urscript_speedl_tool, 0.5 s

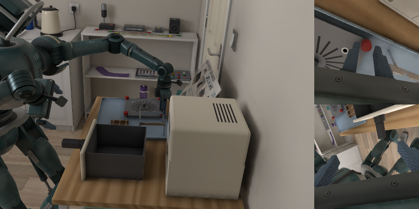R -300 508 959, 17 70 69, -4 71 -71, 110. L 67 755 1473, 0 100 0, 24 0 -97, 27. Base. Camera 1587, 2 44 90, 100 -5 0

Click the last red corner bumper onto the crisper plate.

speedl(in_tool([0.000, 0.000, 0.000, 0.00, 0.00, 0.00]), a=5) # right
rq_move(0) # right
speedl(in_tool([-0.001, 0.000, 0.008, 0.00, 0.00, 0.00]), a=5) # left
rq_move(228) # left
set_base([0.000, 0.000, 0.000])
